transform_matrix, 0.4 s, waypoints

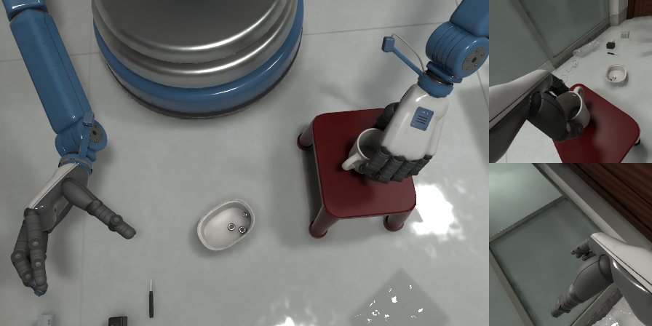R 726 -201 411, 82 57 8, 49 -76 43, 136, tips 21 -16 175, 30 148 177, 6 149 178, -18 150 173, -40 147 146. L 530 381 258, -5 -20 -98, -94 34 -2, 69, tips 22 -22 177, 29 -113 178, 6 -112 178, -18 -106 173, -39 -108 155. Camera 839 87 1155, -32 1 -95, 9 100 -2
right matrix: -0.305 0.485 0.820 0.726 0.318 -0.760 0.568 -0.201 0.898 0.433 0.077 0.411; gripper: 0.136; thumb: 0.021 -0.016 0.175; index: 0.030 0.148 0.177; middle: 0.006 0.149 0.178; ring: -0.018 0.150 0.173; little: -0.040 0.147 0.146
left matrix: -0.341 -0.939 -0.052 0.530 -0.917 0.344 -0.200 0.381 0.206 -0.020 -0.978 0.258; gripper: 0.069; thumb: 0.022 -0.022 0.177; index: 0.029 -0.113 0.178; middle: 0.006 -0.112 0.178; ring: -0.018 -0.106 0.173; little: -0.039 -0.108 0.155

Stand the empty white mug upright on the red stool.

right matrix: -0.306 0.485 0.819 0.726 0.317 -0.760 0.568 -0.201 0.898 0.433 0.079 0.411; thumb: 0.021 -0.015 0.175
left matrix: -0.339 -0.939 -0.061 0.530 -0.919 0.345 -0.192 0.382 0.201 -0.009 -0.980 0.245; gripper: 0.054; thumb: 0.022 -0.043 0.174; index: 0.028 -0.098 0.176; middle: 0.007 -0.106 0.177; ring: -0.018 -0.105 0.173
